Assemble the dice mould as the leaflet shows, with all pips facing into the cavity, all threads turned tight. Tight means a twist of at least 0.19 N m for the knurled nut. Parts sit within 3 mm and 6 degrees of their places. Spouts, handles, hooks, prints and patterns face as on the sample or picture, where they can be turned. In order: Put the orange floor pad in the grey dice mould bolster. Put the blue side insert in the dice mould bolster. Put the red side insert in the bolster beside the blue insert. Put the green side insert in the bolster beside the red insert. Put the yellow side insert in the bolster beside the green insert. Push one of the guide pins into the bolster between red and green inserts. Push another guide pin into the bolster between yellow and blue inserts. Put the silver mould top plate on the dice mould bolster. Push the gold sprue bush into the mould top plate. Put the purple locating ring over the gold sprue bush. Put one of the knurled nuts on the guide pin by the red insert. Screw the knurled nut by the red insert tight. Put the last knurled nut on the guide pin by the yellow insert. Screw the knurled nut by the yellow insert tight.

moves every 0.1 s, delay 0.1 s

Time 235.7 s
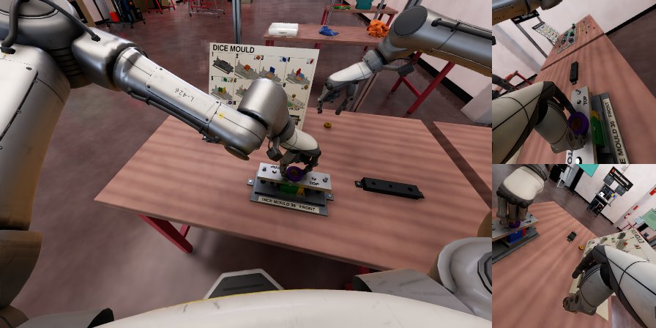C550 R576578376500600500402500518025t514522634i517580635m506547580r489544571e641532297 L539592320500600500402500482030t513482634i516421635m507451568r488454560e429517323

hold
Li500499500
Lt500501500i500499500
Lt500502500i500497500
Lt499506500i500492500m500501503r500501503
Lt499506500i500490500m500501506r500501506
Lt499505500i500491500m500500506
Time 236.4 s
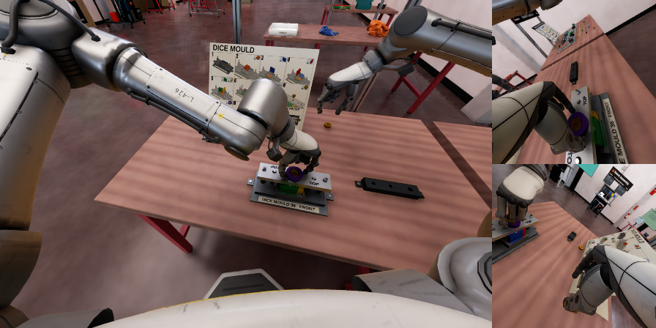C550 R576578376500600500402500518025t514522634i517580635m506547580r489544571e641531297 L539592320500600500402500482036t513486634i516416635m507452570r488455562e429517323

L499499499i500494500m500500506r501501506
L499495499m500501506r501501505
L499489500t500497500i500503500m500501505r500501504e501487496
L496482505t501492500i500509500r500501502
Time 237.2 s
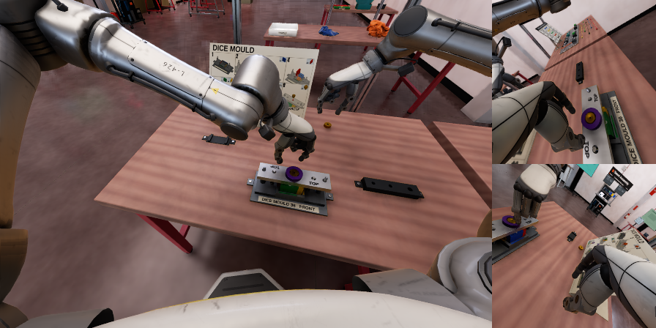C550 R575578376500600500402500518025t514522634i517580635m506547580r489544571e641531297 L535585328500600500402500483028t514480634i516418635m507453580r489457571e426508320

L472508548t500499500
L472509548t500499500i500502500e486515502
L471509547t500494499i501506499m500500499r500500499e487519503
L471509547t500498500i500500501m500500501r500500501e489522504
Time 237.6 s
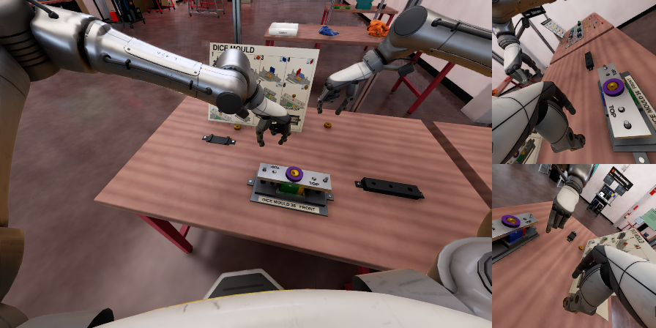C550 R576578376500600500402500518025t514522634i517580635m506547580r489544571e641532297 L523588349501600499402500483027t514480634i516421635m507453580r489457571e418512319

L471509548i500498500m500500501r500500501
L472509548
L472510548i500499500
L472509547e503524506
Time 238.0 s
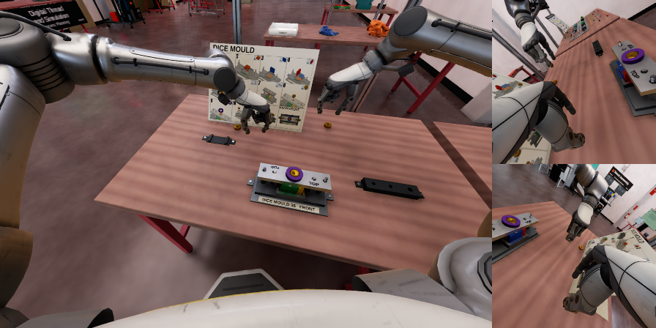C550 R576578376500600500402500518025t514522634i517580635m506547580r489544571e641531297 L510593372501600499402500483026t514478634i516420635m507453580r489457572e413526321

L472509547501499501500
L474510544
L476511540
L480512533
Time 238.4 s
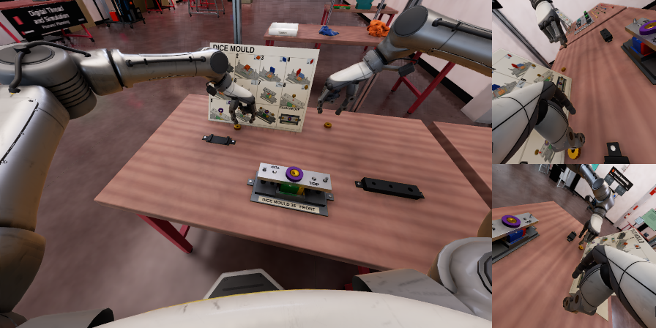C550 R576578376501600500402500518025t514522634i517580635m506547580r489544571e641531297 L499597390500600499402500482026t514478634i516420636m507453580r489457572e417535324

L484512525
L490511515
L495509507
L497505503e507502501
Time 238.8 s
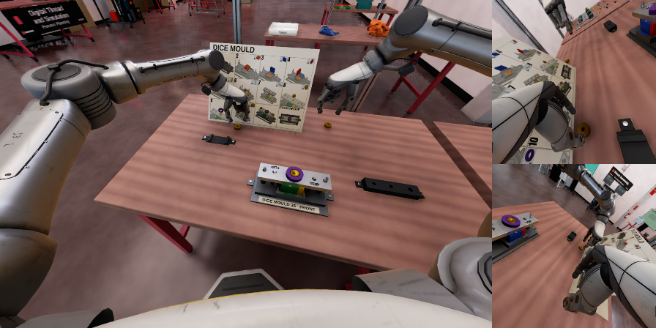C550 R576578375500600500402500518025t514522634i517580635m506547580r489544571e641531297 L495602398500600499402500482026t514478634i516420636m507453580r489457572e420540325

L498502500e505501501
L499500499
hold
hold
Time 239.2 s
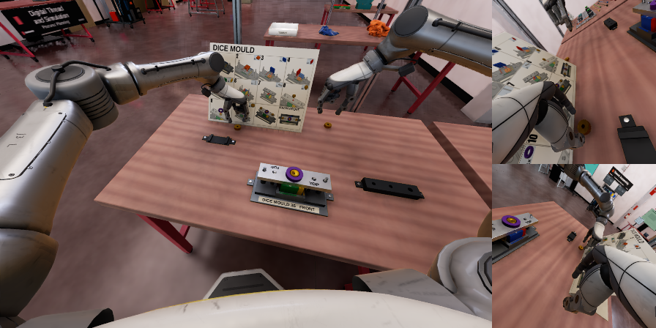C550 R576578375500600500402500518025t514522634i517580635m506547580r489544571e641531297 L494604399500600499402500482026t514478634i516420636m507453580r489457572e421541325

hold
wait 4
L500502498
L501506498
L501510498
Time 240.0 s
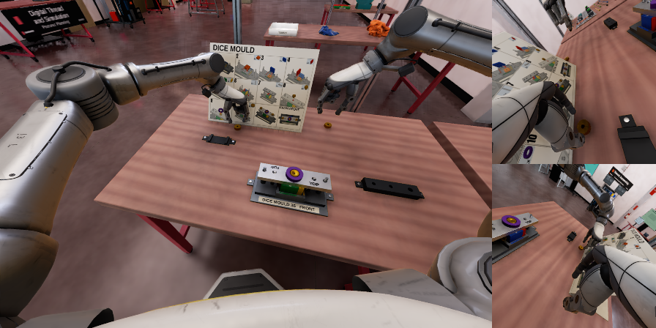C550 R576578376500600500402500518025t514522634i517580635m506547580r489544571e641531297 L495605399500600499402500482026t514478634i516420636m507453580r489457572e421541325

L500512498501500499500
L499512498
L499510498
L500507498
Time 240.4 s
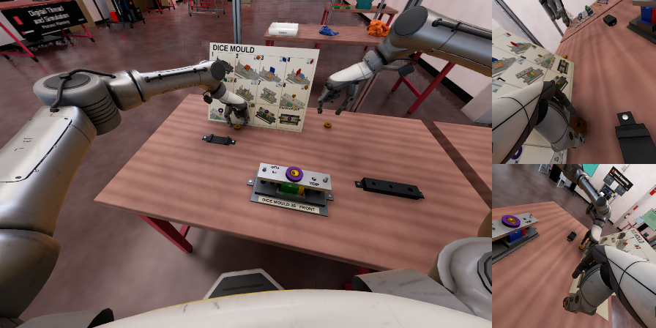C550 R576578375500600500402500518025t514522634i517580635m506547580r489544571e641531297 L495609399501600500402501482026t514478634i516420636m507453580r489457572e420544325

L499505498
L499503499
hold
hold
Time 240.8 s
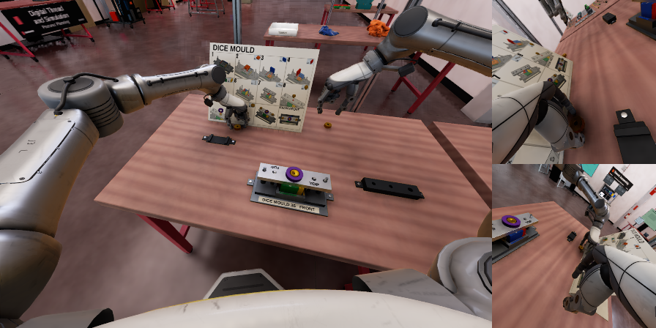C550 R576578375500600500402500518025t514522634i517580635m506547580r489544571e641531297 L495612399501600500402501482026t514478634i516420636m507453580r489457572e421546325

Lt501498500i500502500
Lt501495500i500505500
Li500505500
Lt501496500i500505500
Lt501496500i500505500
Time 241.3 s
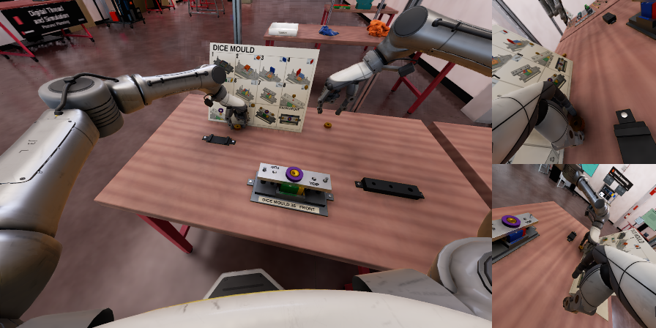C550 R576578375500600500402500518025t514522634i517580635m506547580r489544571e641531297 L495612399501600500402501482020t514474634i517424636m507453580r489457572e421546325

Li500505500
Lt501496500i500506500
Lt500499500i500506500
Lt500497499i500504499m500500499r500500499
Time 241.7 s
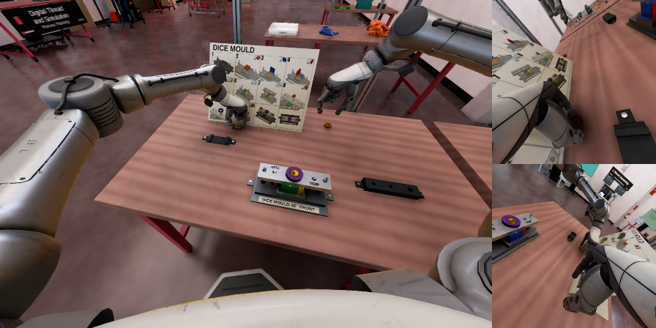C550 R576578376500600500402500518025t514522634i517580635m506547580r489544571e641531297 L495612399501600500402501482015t515472634i517429636m507453580r489457572e421546325

Lt501492498i501507497m500500497r500500497
Lt501488497i501508497m500500496
Lt501489498r500500497
L499498498t501489498i501509498m500500497r500500497
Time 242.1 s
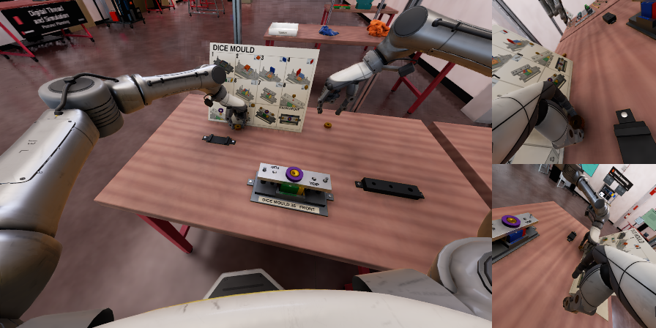C550 R576578375500600500402500518025t514522634i517580635m506547580r489544571e641531297 L495612399501600500402501482013t515471634i517430635m507453577r489457569e421546325

Lt501490498m500500497r500500497
Lt500490498i501510498m500500497r500500497
Lt500490498m500500497r500499497
L499493498t500490497m500500497r500499497
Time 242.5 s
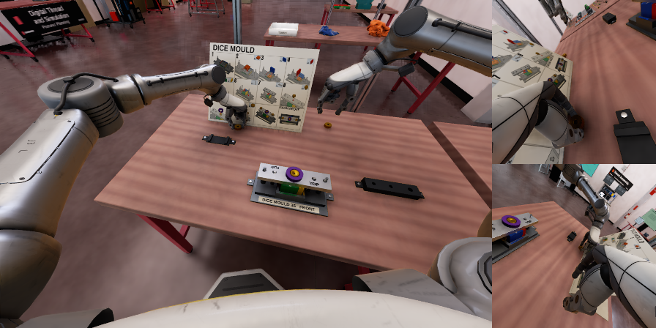C550 R576578375500600500402500518025t514522634i517580635m506547580r489544571e641531297 L495612399501600500402501482013t515470634i516430636m507452573r489456565e421546325

L500487496500501500500t500490497m500500497r500499497
L503481487500502500500t500490498m500500497r500499497e497485498
L507477475500504500500t500490498m500500497e491482497
L510475464500505500500t500490498m500499498r500499499e485480494
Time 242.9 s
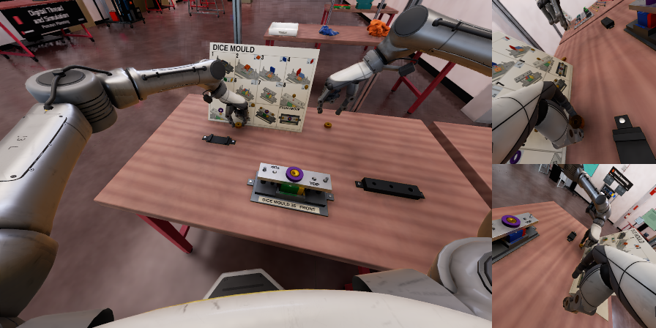C550 R576578375500600500402500518025t514522634i517580635m506547580r489544571e641531297 L496606395500600500401500484013t515470634i516430636m507452570r489455561e419542325

L512477456500506500500t500490498r500498499
L513481451500507500500t500490498m500499499
L515482449500508500500t500490498e488483493
L515482448499509500500t500490497e492482494
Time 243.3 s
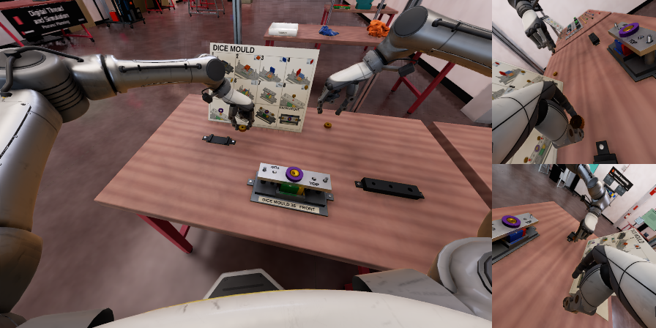C550 R576578376500600500402500518025t514522634i517580635m506547580r489544571e641531297 L503597375500600501400500494014t515470634i516430636m507451568r489453560e410531321

L515482448499509500500t500490497
L515482448499509499500t500490497
L515483448499508499500t500490498e497488496
L515483448499508500500t500490498e500485496
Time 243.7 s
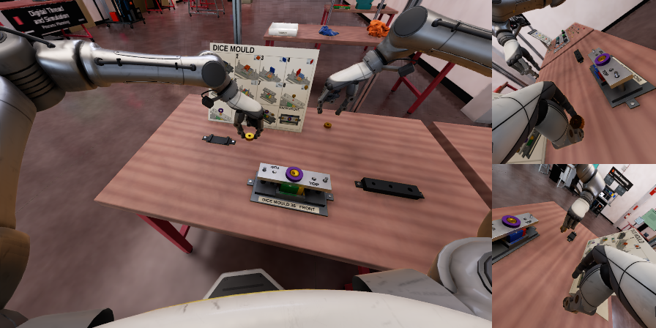C550 R576578376500600500402500518025t514522634i517580635m506547580r489544571e641531297 L509590354500600501400500507014t515470634i516430636m507451567r489453560e407524318

L515483449499508500500t500490498i502511497e503484497
L515485451499508500500t500490498e504486498
L513487454499507499500t500490498e504488498
L511492461500505499500t499490497i501510497
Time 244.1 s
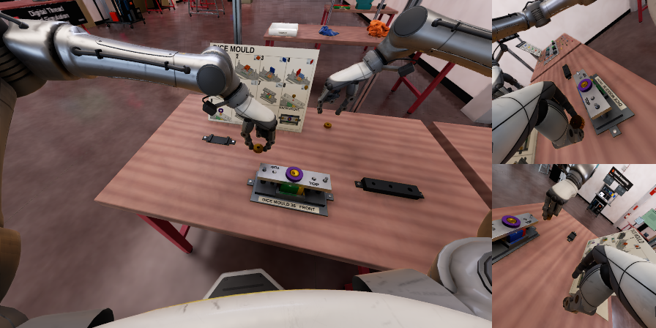C550 R576578376500600500402500518025t514522634i517580635m506547580r489544571e641532297 L514585336500600501401500516014t515471634i517430636m507451567r489453560e408518317

L508497470500503500500t499490497
L506501480499502500500t499490497
L503504488t500489498
L501505493t500489498
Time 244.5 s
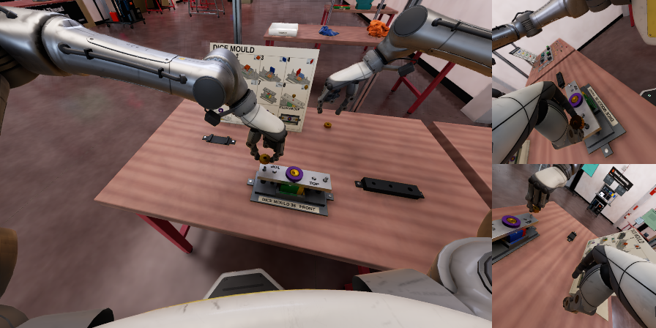C550 R576578376500600500402500518025t514522634i517580635m506547580r489544571e641531297 L518584325500600501402500520014t515471634i516430635m507451567r489453560e409514316

L500503497500501499500t500489498
Lt499489497
L499499499500500500500t499490497
Lt499490497
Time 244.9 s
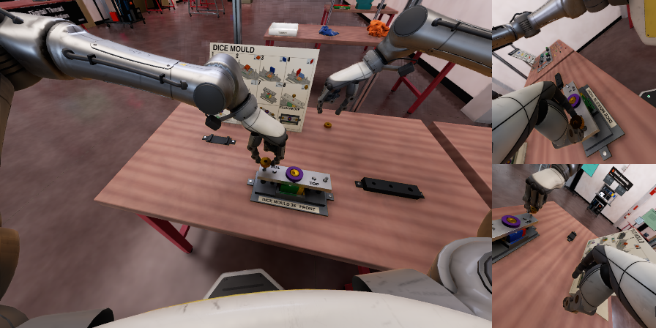C550 R576578376500600500402500518025t514522634i517580635m506547580r489544571e641531297 L518585324501600500402501521014t515471634i516430635m507451567r489453560e410515317

Lt499490498
Lt499490498
Lt499490498
Lt499489498
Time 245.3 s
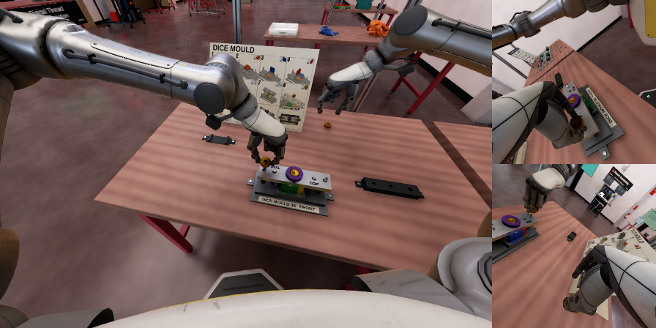C550 R576578376500600500402500518025t514522634i517580635m506547580r489544571e641531297 L518585324500600500402500521014t515471634i516430635m507451567r489453560e410515317

Lt499489498
Lt499489497
Lt499489497
Lt499489497
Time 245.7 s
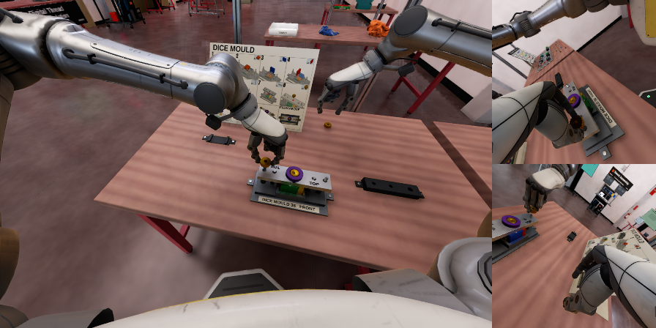C550 R576578376500600500402500518025t514522634i517580635m506547580r489544571e641531297 L518585324500600500402500521014t515471634i516430635m507451567r489453560e410515317

Lt499490497
Lt499490497
L499500499t499490497
L500502499t499490498
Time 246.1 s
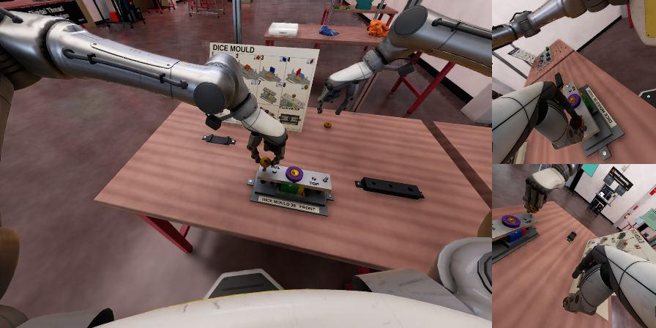C550 R576578376500600500402500518025t514522634i517580635m506547580r489544571e641531297 L518585325500600500402500521014t515471634i516430635m507451567r489453560e410515317

L500505499t498490498
L500506499500500501500t498490498
L499506499t498489498
L499505499t498489498
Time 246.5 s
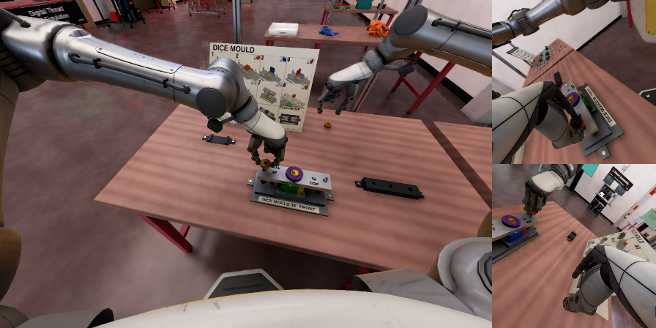C550 R576578376500600500402500518025t514522634i517580635m506547580r489544571e641531297 L518587325500600500402500521014t515471634i516430635m507451567r489453560e410516317

L499505498t498489497
L499505498t498489497
L499504498t498489497
L499503499t498490497
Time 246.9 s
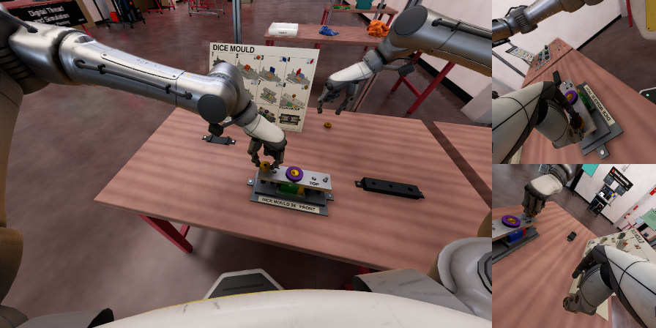C550 R576578376500600500402500518025t514522634i517580635m506547580r489544571e641531297 L518590325500600500402500521014t515471634i516430635m507451567r489453560e411517318

L499503499t498490497
Lt498490498
Lt498490498
Lt498490498
Lt498489498
L499499499t498489498
Lt498490498
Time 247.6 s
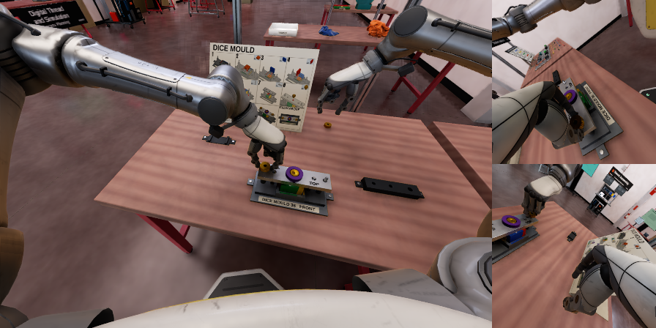C550 R576578376500600500402500518025t514522634i517580635m506547580r489544571e641532297 L518591325500600500402500521014t515471634i516430635m507451567r489453560e411518318

Lt498490497
Lt498489497
L499499499t497489497
Lt497490498
Lt497490497
Lt497489497
Lt497489497
Lt498495499i501505499
Lt500500501i500501500
Lt500501500i500499500
hold
Lt500501500i500499500
Lt500501500i500499500
Lt499505500i500495500m500500501
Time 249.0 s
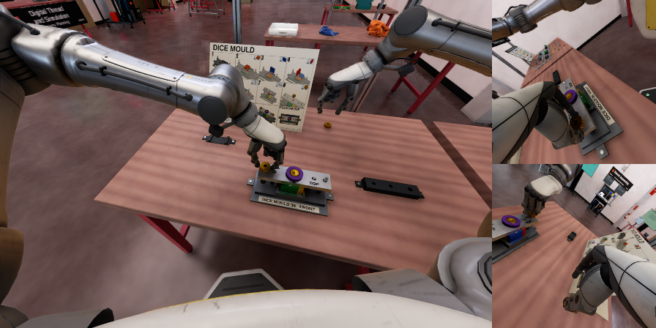C550 R576578376500600500402500518025t514522634i517580635m506547580r489544571e641531297 L518590325500600500402500521017t515473634i516428636m507451567r489453560e411518318

Lt499507500i500491500m500501506r500502505
hold
Lm500500506r500501506
Lt500501500m499500506r500501506
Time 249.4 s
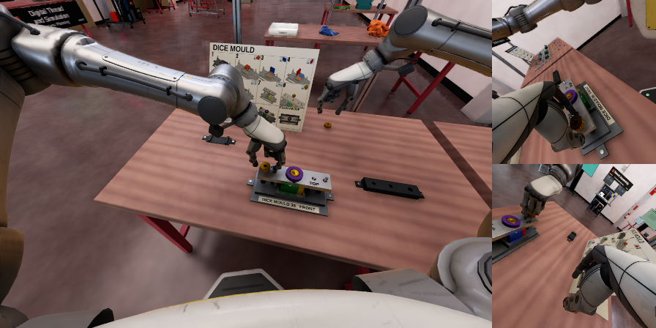C550 R576578376500600500402500518025t514522634i517580635m506547580r489544571e641531297 L518590325500600500402500521028t514480634i516419636m507452574r489455565e411518318

Lm499501506r500501505
L496498499r500501504
L489496500m500500502
L485496498
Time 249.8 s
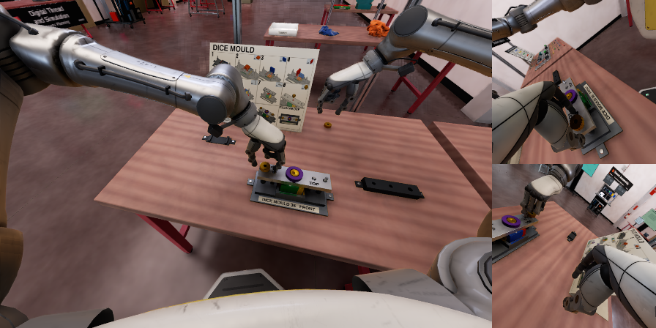C550 R576578376500600500402500518025t514522634i517580635m506547580r489544571e641531297 L517590325499600500402499521028t514480634i516419636m506453579r489456571e409518317

L486497492500500499500
L487499489
L484499493i501506500
L482500500i501508499
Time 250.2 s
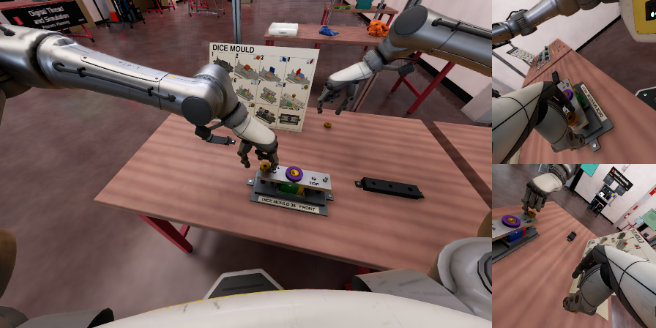C550 R576578376500600500402500518025t514522634i517580635m506547580r489544571e641531297 L511589322500600500402500521031t514480634i516412636m506453580r489456571e403518314

L483500508i500510499
L488500515i499512499
L496499520i498509499e502502502
L506500521i496504499
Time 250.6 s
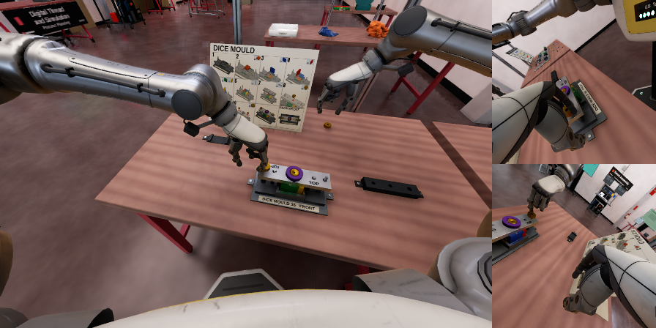C550 R576578376501600500402501518025t514522634i517580635m506547580r489544571e641532298 L507590327501600500402501522025t514480634i518425635m506453580r489456571e400520314

L513500513i497499500
L516499503i498496500
L516498495i499494501
L514499488i499490501
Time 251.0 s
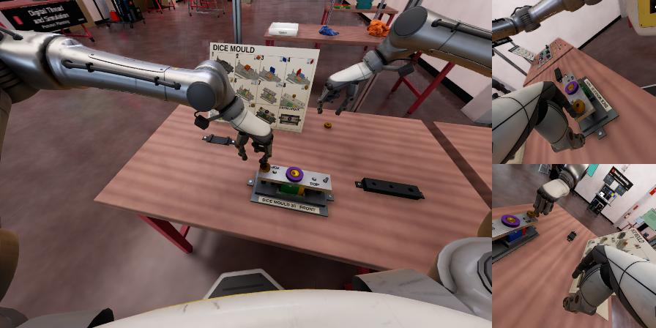C550 R576578376500600500402500518025t514522634i517580635m506547580r489544571e641532297 L511590330500600500402500521022t514480634i516429634m507453580r489456571e404520315

L509499482i499488502
L503500476i499488501
L494499478
L487500486i501500500
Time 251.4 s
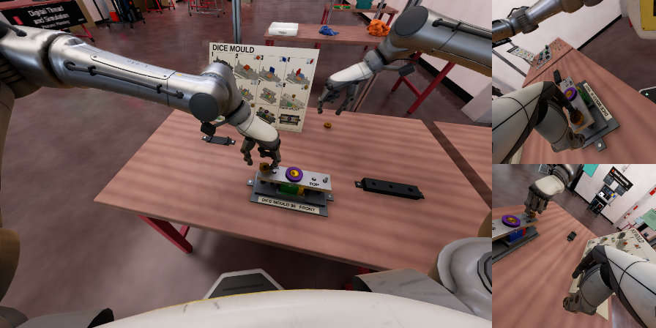C550 R576578375500600500402500518025t514522634i517580635m506547580r489544571e641531297 L514590324500600500402500521030t514480634i515414635m507453580r489456571e405518316

L483500494i501502500e488499493
L483501501i501505500
L484500507i501509500
L489500514i500512500
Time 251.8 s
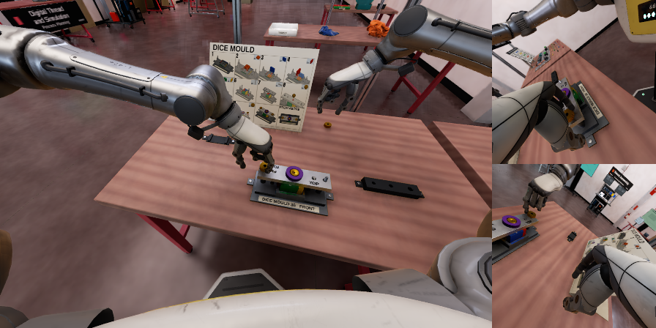C550 R576577376500600500402500518025t514522634i517580635m506547580r489544571e641532298 L508589323501600500402501522033t514480634i518409636m507453580r489456571e400518313

L495500520i499514499
L504500522i495514499
L512501521i492513498
L518501511i495500500
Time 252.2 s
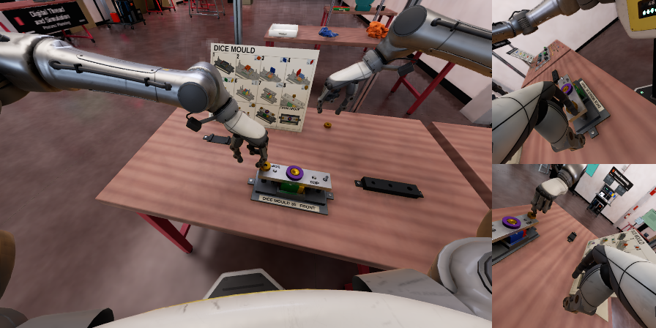C550 R576578376501600500402501518025t514522634i517580635m506547580r489544571e641532298 L509590330501600499403501522023t514480634i517429634m507453580r489456571e403521315

L518499497i497496500
L514498487i498493501
L508499481i498491501e510492502
L502500477i498491501
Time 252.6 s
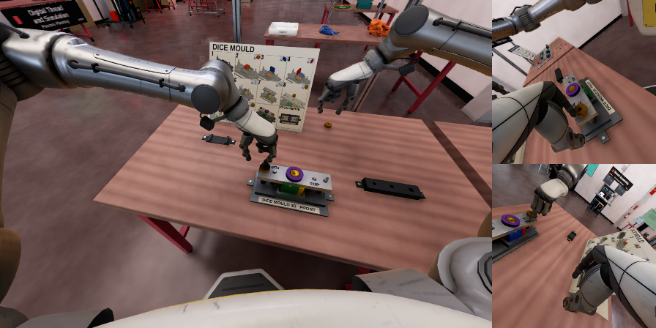C550 R576578375500600500402500518025t514522634i517580635m506547580r489544571e641531296 L514590329500600500402500520026t514480634i515423635m507453580r489456571e406520316

L494499478i500499500
L487500485
L483501493i501504500
L483501501i501507500
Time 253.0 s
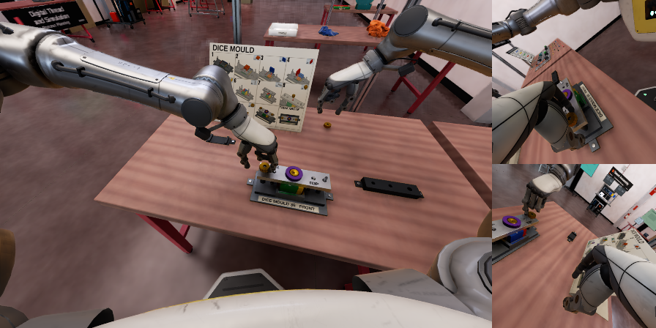C550 R575578376500600500402500518025t514522634i517580635m506547580r489544571e641532297 L511590322500600500402500521032t514480634i515411636m507453580r489456571e403517314

L484500508i501510499
L488500515i500513499
L495500521i498514498
L505500522i496508499
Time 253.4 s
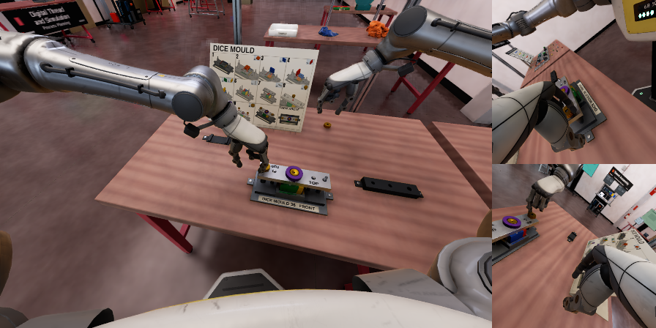C550 R576577376500600500402500518025t514522634i517580635m506547580r489544571e641532298 L507590326501600500403501522026t514480634i519422635m507453580r489456571e400519314

L513501514
L516499504i499497500e518497508
L516498495i499495501
L514499488i499491501
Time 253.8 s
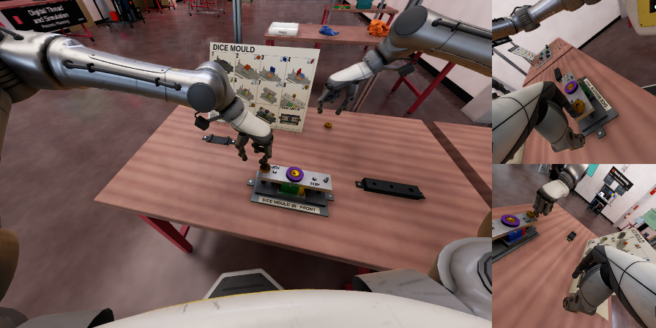C550 R576578376500600500402500518025t514522634i517580635m506547580r489544571e641531297 L512590330500600500402500521022t514480634i516430633m507453580r489456571e404520315

L509500482i499488502
L504500479i499488501
L500499485
Li501500500
